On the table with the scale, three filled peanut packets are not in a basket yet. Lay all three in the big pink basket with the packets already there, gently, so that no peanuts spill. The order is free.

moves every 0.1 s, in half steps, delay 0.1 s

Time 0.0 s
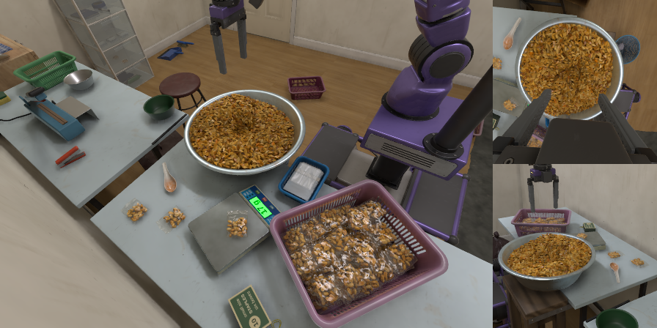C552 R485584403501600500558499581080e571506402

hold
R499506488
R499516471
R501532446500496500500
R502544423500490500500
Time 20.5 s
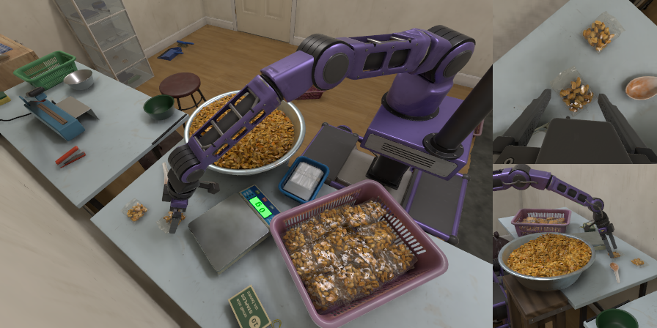C552 R434657327460591496491500600080e533566366

R500502500
hold
hold
R500502500500500500490
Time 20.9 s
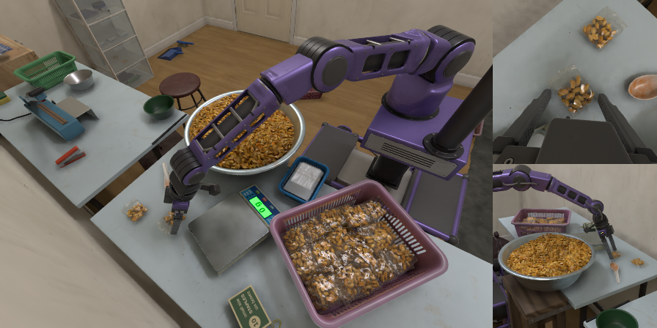C552 R434659327460591496491500600080e533567366

R500506500500500500490
R500506500500500500490
R500502500500500500490
R499502498500500500490
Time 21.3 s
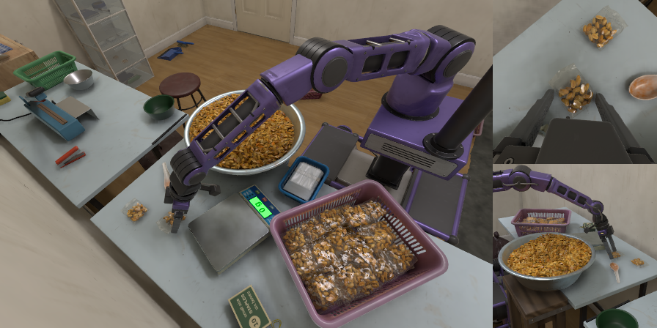C552 R434659327460591497491500600068e533568366

R501502497498500501490
R501502497498500501490
R501502497499500498490
R501502497499500498490
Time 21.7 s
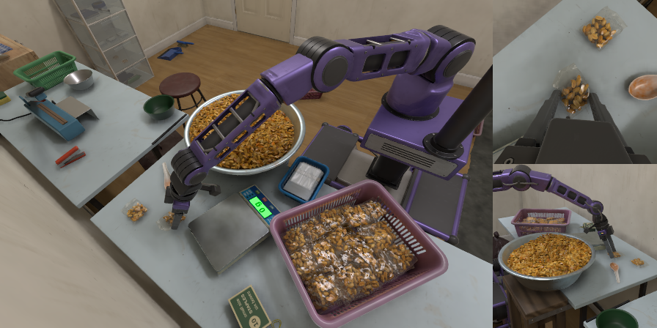C552 R434659328459591496491500600050e533567365

R500502500500500500490
R500502500500500500490
R501502497500500500490
R499502498498500501490
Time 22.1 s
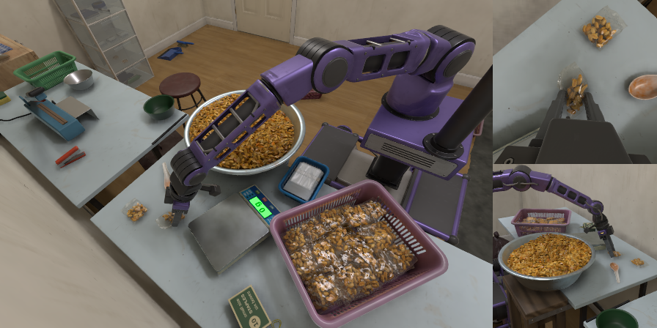C552 R434659327459591497491499600032e533568365

R499502498497500499490
R498502501499500498500
hold
R502502499500498500503
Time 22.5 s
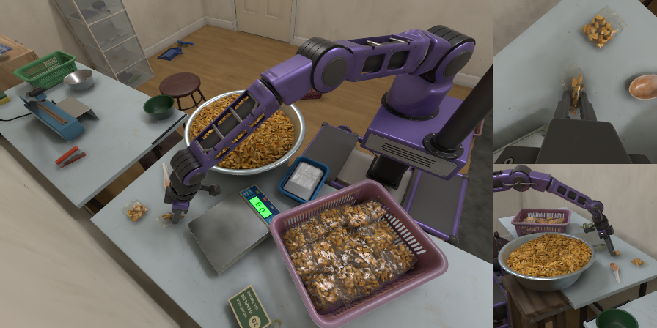C552 R434659327460591496492500600015e533568366

R502500499
R500490500500500500500
R500476500
R500456500
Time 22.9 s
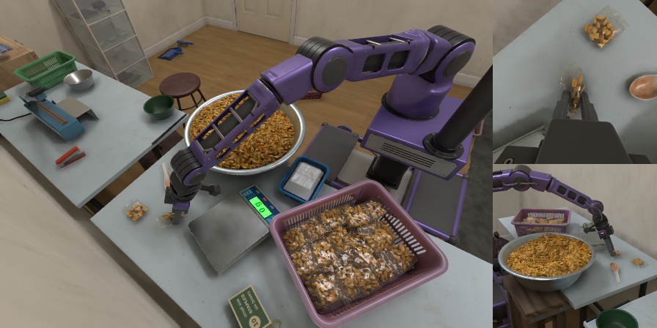C552 R434659327460591496491500600018e533567366

R503448501500498500500
R504452499
R504466499
R502484499
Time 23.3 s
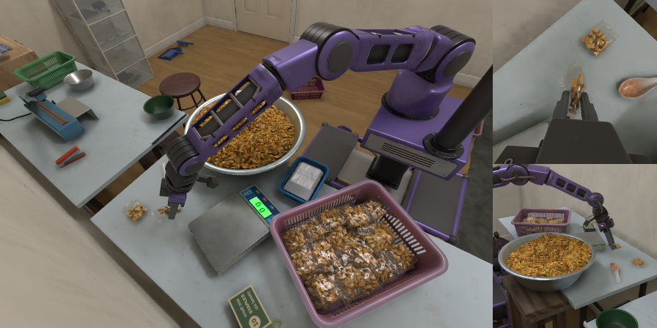C552 R435649327460591496490500600018e535560367

R500494500
hold
R500500500500498500500
hold
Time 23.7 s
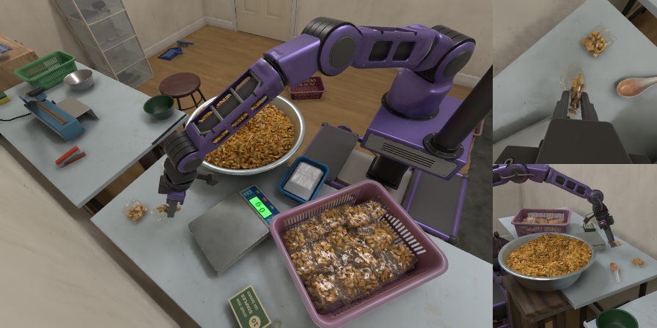C552 R435647327460591496490500600018e535559367

hold
hold
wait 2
R504478499e500486510
R512456496501498497500e506470513
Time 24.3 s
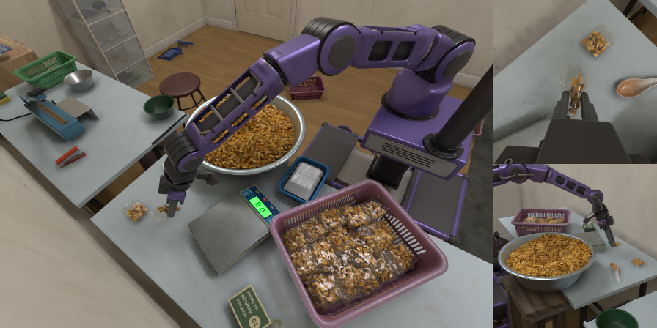C552 R435647327460592496489500599018e535559367

R529430492501496497500
R547422487501494497500
R572432481501492497500
R593456477501492497500
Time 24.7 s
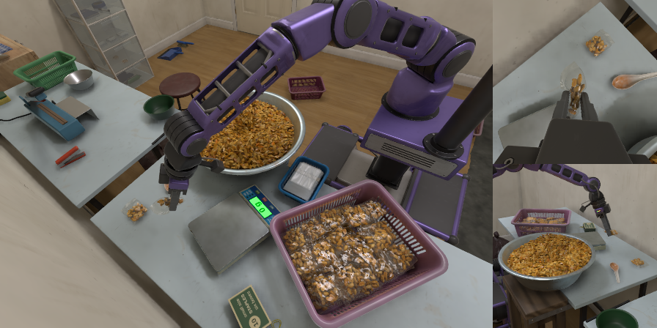C552 R441634325461592495487500599018e539547369

R607472472502494496500
R609480471502494496500
R609484471501492497500
R609484471499492496500
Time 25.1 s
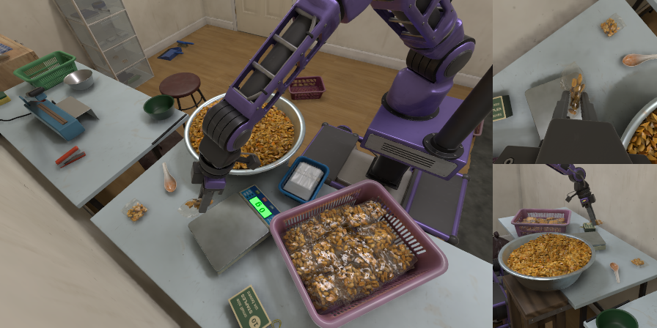C552 R462626319463593494481499598018e551529369

R609484471501494494500
R609486471501494494500
R609484471501492497500
R608484469501492497500
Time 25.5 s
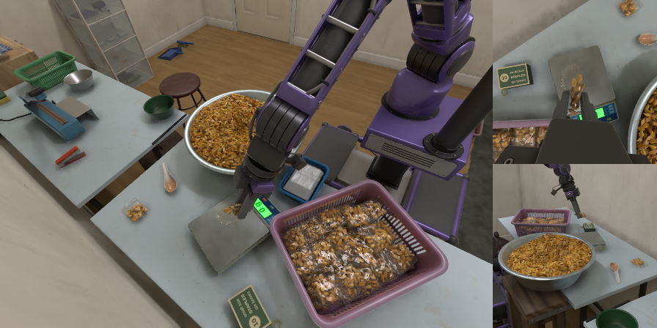C552 R485623312465593492476500597018e563517368

R608484469502494496500
R607486472502494496500
R607494472502492496500
R603508473499492496500
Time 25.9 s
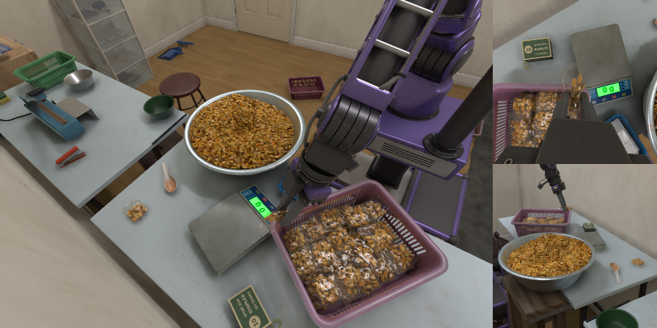C552 R511619305468594490470499595018e576509367

R583542476499494496500
R562574481501494497500
R538590488502494496500
R519582496501494497500
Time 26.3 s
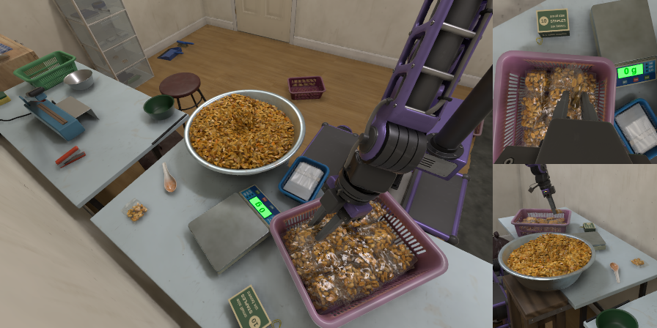C552 R527628300470595489466500594018e581508363

R506564501
R503542498
R500520500
hold
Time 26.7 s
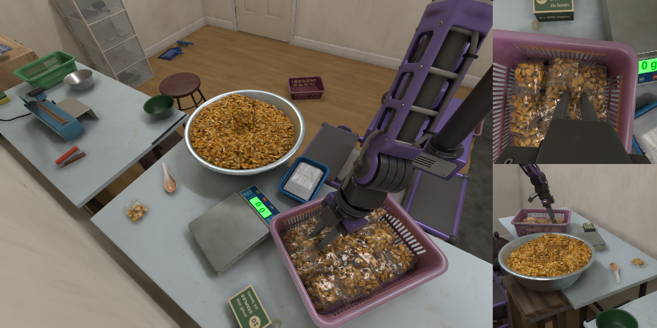C552 R529643299471595489463500593018e578514355

hold
hold
hold
hold
R500500500500500500530
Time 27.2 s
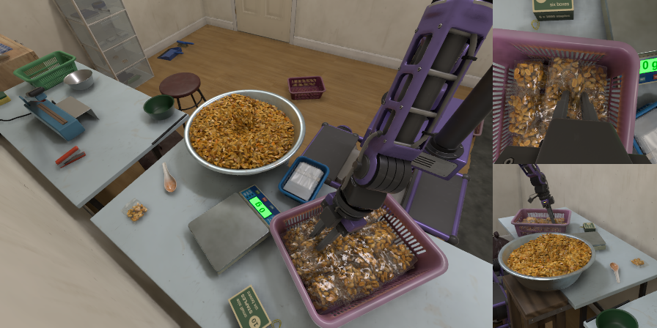C552 R529643299471595489463500593018e578514354

hold
hold
hold
R499494498
